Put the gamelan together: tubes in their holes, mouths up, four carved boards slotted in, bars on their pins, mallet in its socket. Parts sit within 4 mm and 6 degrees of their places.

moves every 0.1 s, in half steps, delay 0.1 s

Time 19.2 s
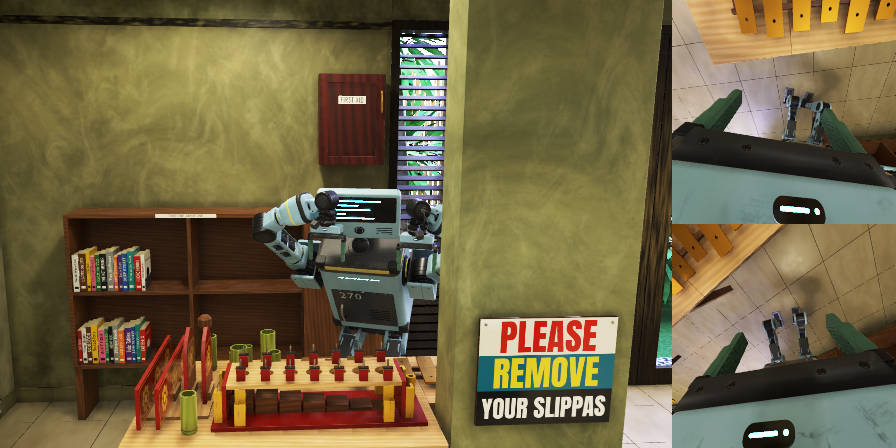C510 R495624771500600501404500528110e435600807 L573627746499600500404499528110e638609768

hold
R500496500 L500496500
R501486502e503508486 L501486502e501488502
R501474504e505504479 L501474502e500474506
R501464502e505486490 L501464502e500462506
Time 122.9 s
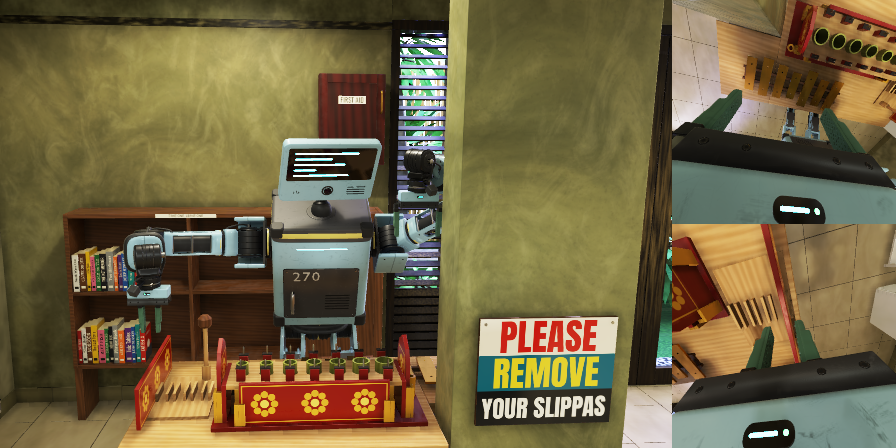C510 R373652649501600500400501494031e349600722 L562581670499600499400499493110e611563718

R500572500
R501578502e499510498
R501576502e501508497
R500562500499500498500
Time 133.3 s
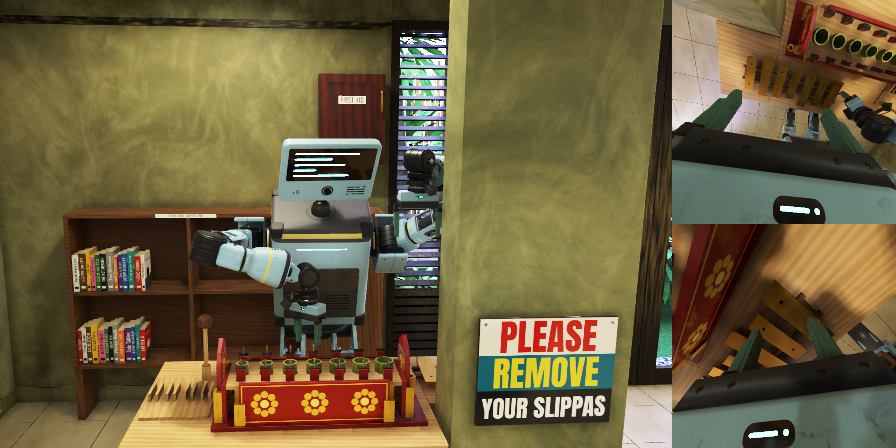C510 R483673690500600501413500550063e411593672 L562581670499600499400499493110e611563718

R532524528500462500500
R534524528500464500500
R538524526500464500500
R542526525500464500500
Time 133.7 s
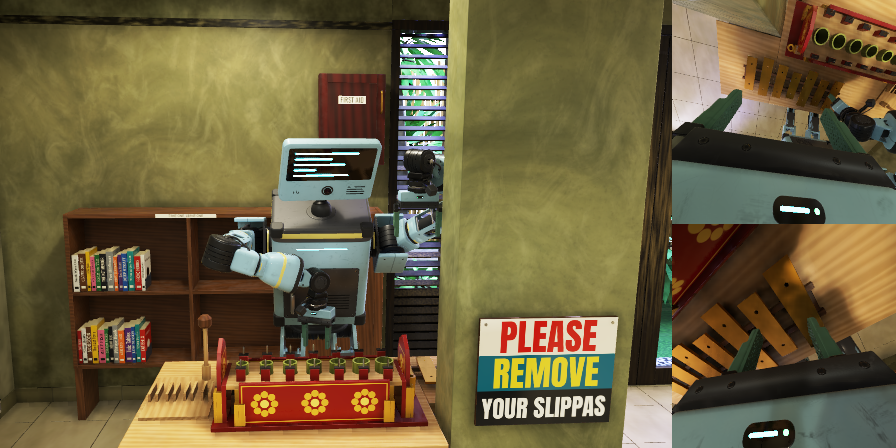C510 R490677695500600501404500527063e422596670 L562581670499600499400499493110e611563718

R545532523500462500500
R546538519500464500500
R535542514500474500500
R523542510499484498500
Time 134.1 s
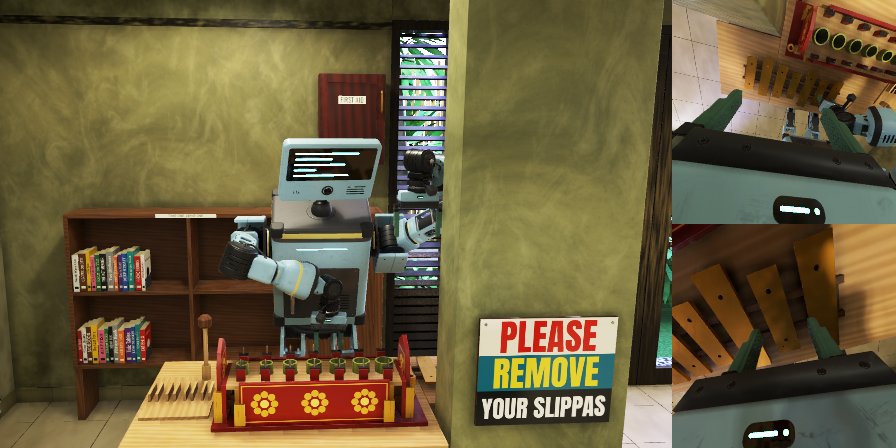C510 R499686700500600501400500501063e433602670 L562581670499600499400499493110e611563718

R512528504499492498500
R504510500
hold
hold
hold
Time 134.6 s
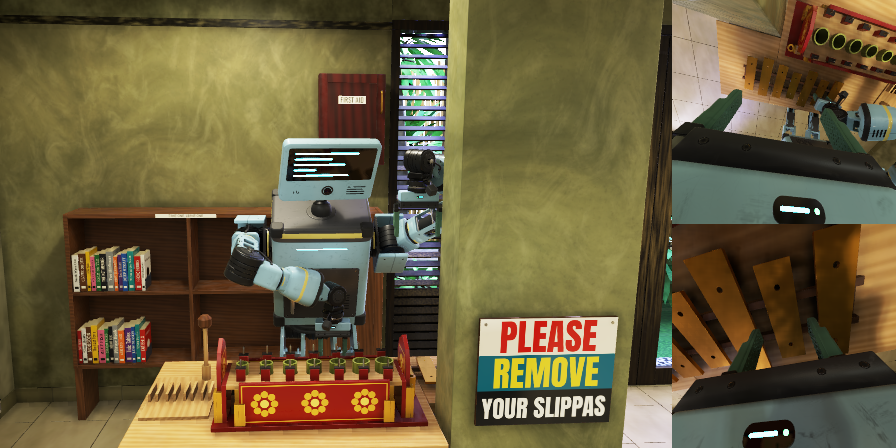C510 R500689700500600501400500499063e435605670 L562581670499600499400499493110e611563718

R498518501
R498538501
R498548501e511524502
R500544500
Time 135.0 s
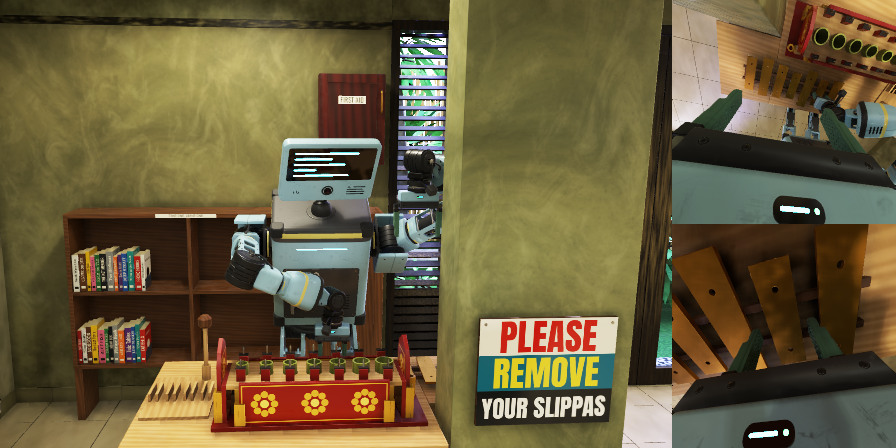C510 R500695700500600501400500499063e436609670 L562581670499600499400499493110e611563718

R500526500
hold
hold
R500500500501500502472
hold
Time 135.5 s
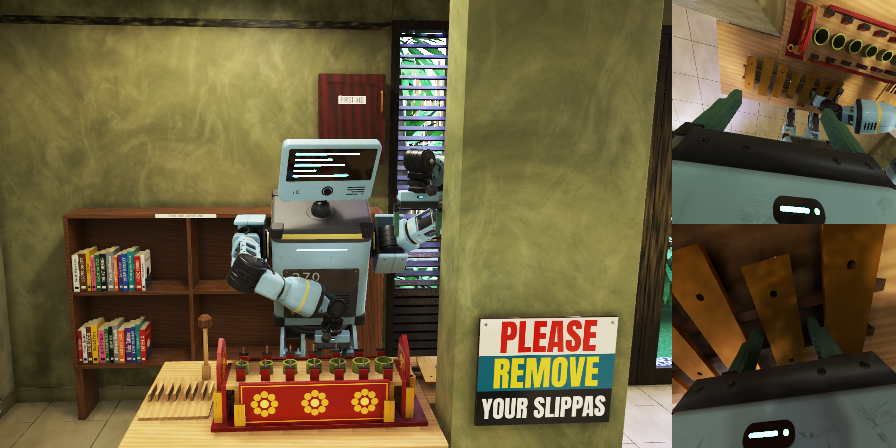C510 R500699700500600501400500499062e437611670 L562581670499600499400499493110e611563718

R502500499500500500500
hold
hold
hold
R500476500
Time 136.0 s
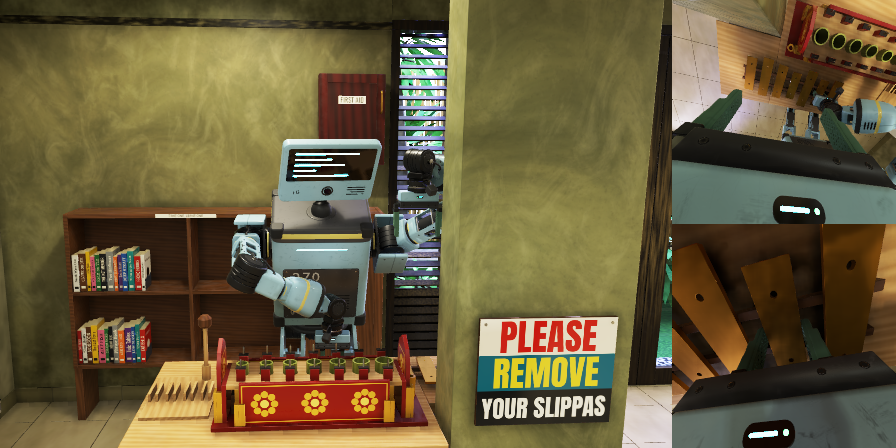C510 R500699700499600501400499499047e437611670 L562581670499600499400499493110e611563718

R502450499
R502418499
R501394502
R502384499
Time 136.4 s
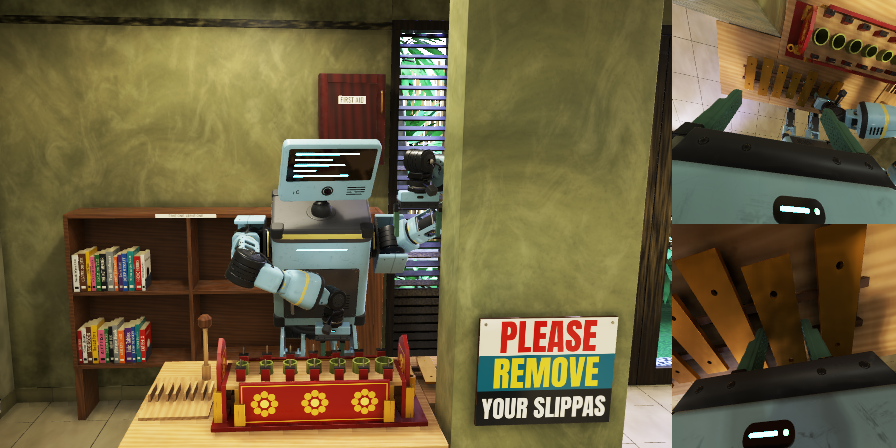C510 R500683700500600501400500499047e435601670 L562581670499600499400499493110e611563718

R499388496
R489396483e464436505
R475408463e445444506
R457436439e427466505
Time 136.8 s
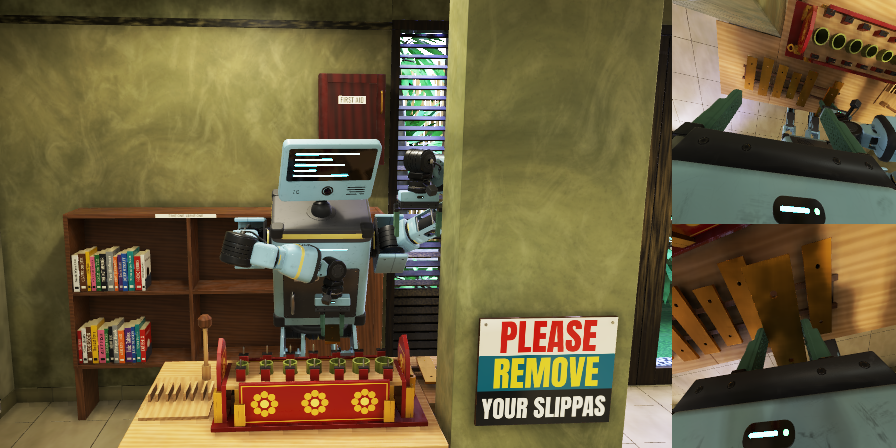C510 R498661696500600501400500499047e427588671 L562581670499600499400499493110e611563718

R444462421500498500500e417486508
R438476412e416494511
R437480409e421500513
R438482410498498501500e428504515
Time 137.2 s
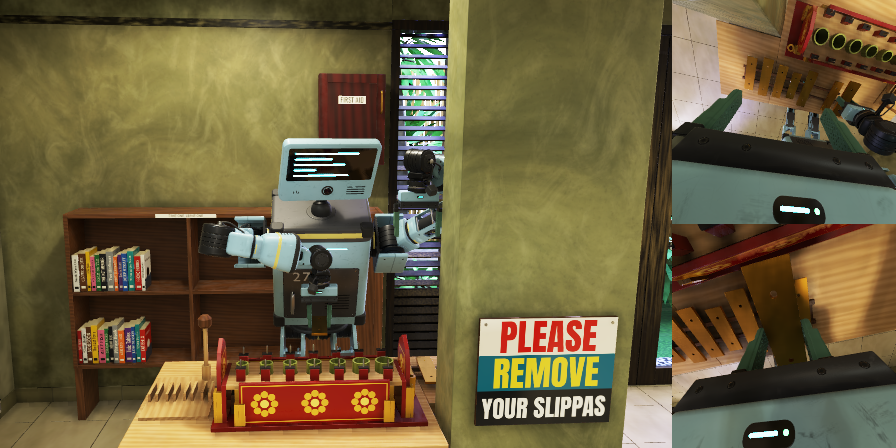C510 R487655680500600501400500498047e409586673 L562581670499600499400499493110e611563718

R438482410e440498517
R438482410500498500500
R438482412500498500500
R437482413
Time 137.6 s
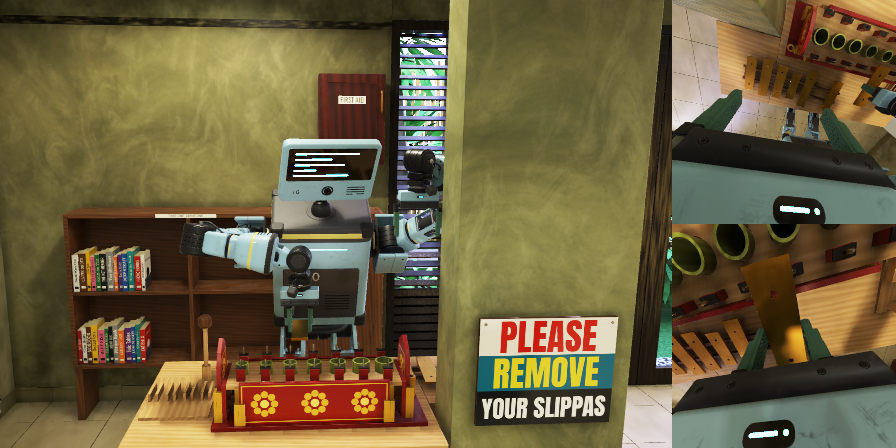C510 R473652661501600502400501496047e397587677 L562581670499600499400499493110e611563718

R438482410498498501500
R438492412
R441504418500498500500e486506503
R459522443
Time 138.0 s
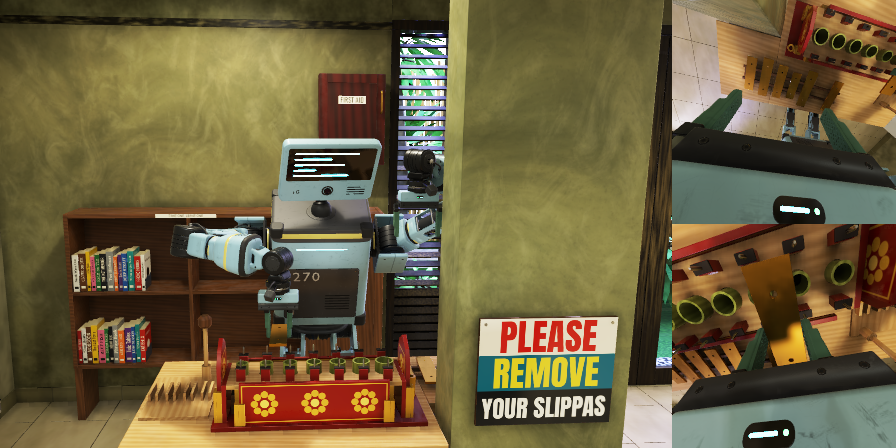C510 R460650642501600501400501495047e392589678 L562581670499600499400499493110e611563718

R479532467
R493524488
hold
hold
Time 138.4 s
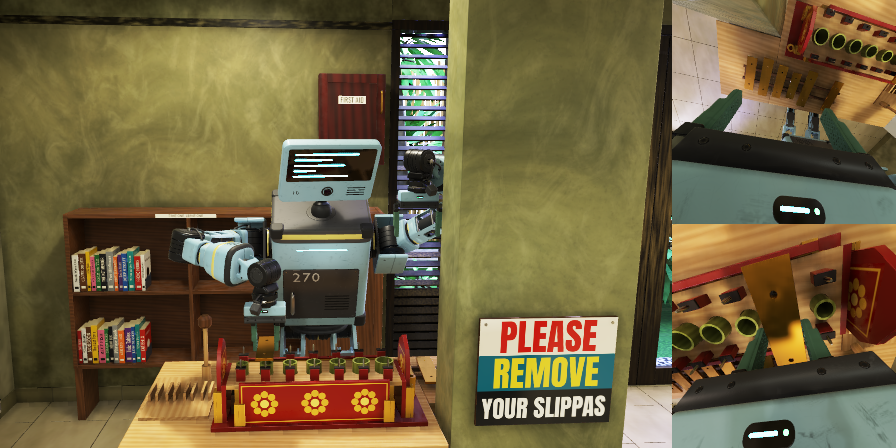C510 R455656635501600501400501494047e392592678 L562581670499600499400499493110e611563718

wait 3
R501496502
hold
R501496502
hold
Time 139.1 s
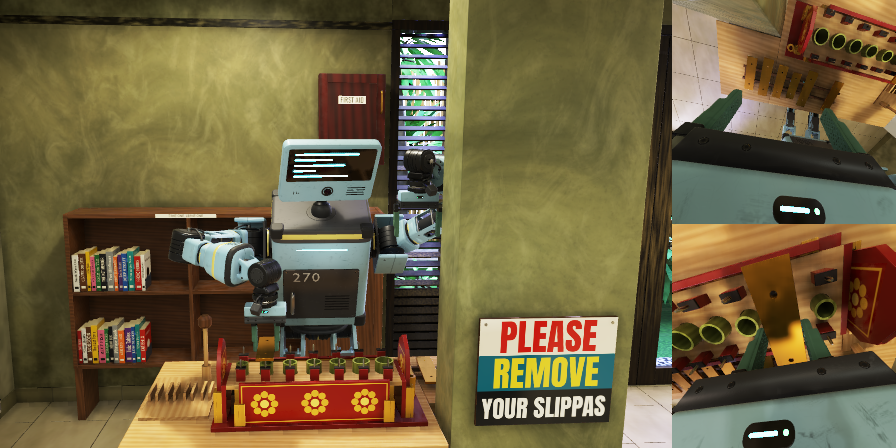C510 R455655636501600501400501494047e392592678 L562581670499600499400499493110e611563718

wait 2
R500500500
R498502501499500503500
R498506501
R500506500500498500500
R500508500
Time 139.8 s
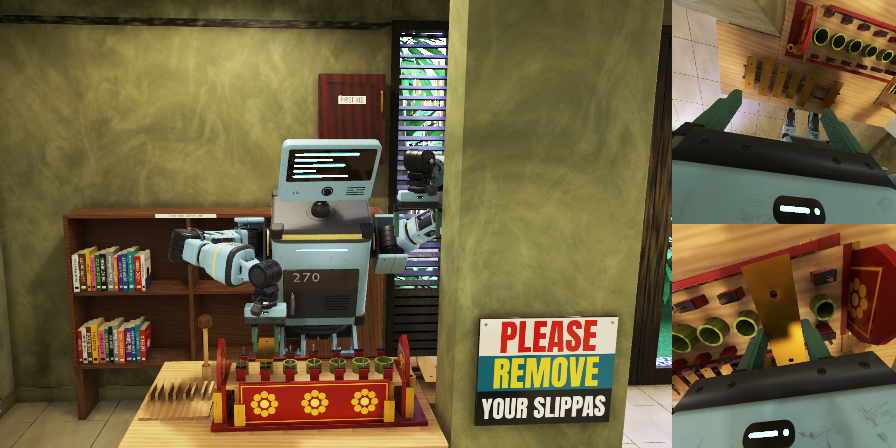C510 R455657636500600501400500494047e392592678 L562581670499600499400499493110e611563718

R500508500
R500508500
R502506499
R502506499
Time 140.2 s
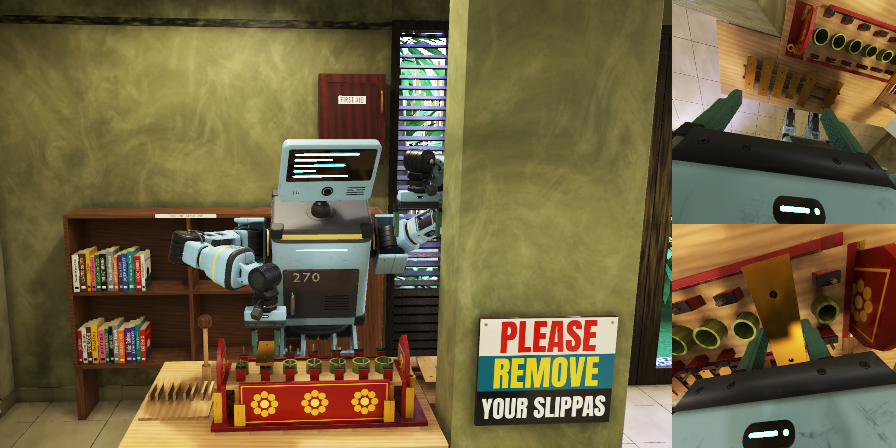C510 R455659636501600501400501493047e392594678 L562581670499600499400499493110e611563718

R501508502
R499508503
R498508501
R500508500
